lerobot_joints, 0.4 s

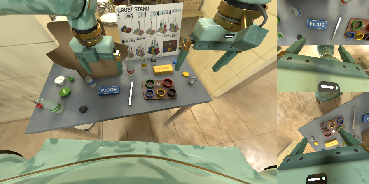R joints 110 45 -75 123 -118 132 -146, 372 -174 260, 0 0 -100, 0 100 0, 110. L joints 119 40 -96 121 141 -107 113, 391 141 208, 0 0 -100, -1 -100 0, 110. Torso joints 310. Base. Camera 145 2 469, 51 2 -86, 4 -100 0
{"right_j1.pos": 110.3, "right_j2.pos": 45.2, "right_j3.pos": -75.0, "right_j4.pos": 123.2, "right_j5.pos": -117.7, "right_j6.pos": 132.0, "right_j7.pos": -146.5, "right_grip.pos": 100, "left_j1.pos": 118.8, "left_j2.pos": 40.4, "left_j3.pos": -96.0, "left_j4.pos": 121.4, "left_j5.pos": 141.1, "left_j6.pos": -106.7, "left_j7.pos": 113.0, "left_grip.pos": 100, "t1.pos": 309.6, "forward.pos": 0.0, "left.pos": 0.0, "turn_left.pos": 0.0}

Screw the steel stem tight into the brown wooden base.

{"right_j1.pos": 110.3, "right_j2.pos": 45.0, "right_j3.pos": -74.9, "right_j4.pos": 123.3, "right_j5.pos": -117.7, "right_j6.pos": 132.0, "right_j7.pos": -146.3, "right_grip.pos": 100, "left_j1.pos": 118.9, "left_j2.pos": 40.6, "left_j3.pos": -96.0, "left_j4.pos": 121.6, "left_j5.pos": 141.1, "left_j6.pos": -106.6, "left_j7.pos": 113.0, "left_grip.pos": 100, "t1.pos": 309.6, "forward.pos": 12.5, "left.pos": -20.7, "turn_left.pos": 0.7}
